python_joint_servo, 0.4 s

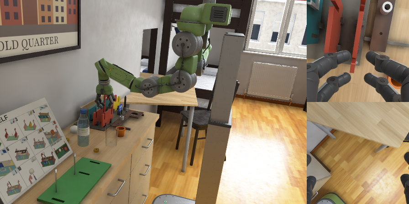R joints 91 -4 77 41 61 -119 91, 161 -722 251, 34 -28 -90, -71 -71 -5, 126, tips 18 -74 147, 18 74 147, -18 74 147, -18 -74 147. L joints -11 -2 58 50 59 -127 67, 538 53 143, 2 -23 -97, -99 -14 1, 20, tips 18 18 147, 18 -18 147, -18 -18 147, -18 18 147. Torso joints 789. Base. Camera -102 1400 686, 24 -92 -32, -96 -28 9
right.servo_j([1.585, -0.069, 1.345, 0.712, 1.060, -2.074, 1.581])
right.gripper.move(0.126)
right.move_thumb(0.018, -0.074, 0.147)
right.move_index(0.018, 0.074, 0.147)
right.move_middle(-0.018, 0.074, 0.147)
right.move_ring(-0.018, -0.074, 0.147)
left.servo_j([-0.185, -0.026, 1.009, 0.870, 1.024, -2.222, 1.174])
left.gripper.move(0.020)
left.move_thumb(0.018, 0.018, 0.147)
left.move_index(0.018, -0.018, 0.147)
left.move_middle(-0.018, -0.018, 0.147)
left.move_ring(-0.018, 0.018, 0.147)
torso.move(0.789)
base.move(0.000, 0.000, 0.000)

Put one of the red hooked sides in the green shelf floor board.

right.servo_j([1.587, -0.072, 1.348, 0.713, 1.063, -2.077, 1.581])
left.servo_j([-0.273, 0.135, 0.883, 0.775, 0.953, -2.148, 1.067])
left.move_thumb(0.018, 0.018, 0.146)
left.move_index(0.018, -0.018, 0.146)
left.move_middle(-0.018, -0.018, 0.146)
left.move_ring(-0.018, 0.017, 0.146)
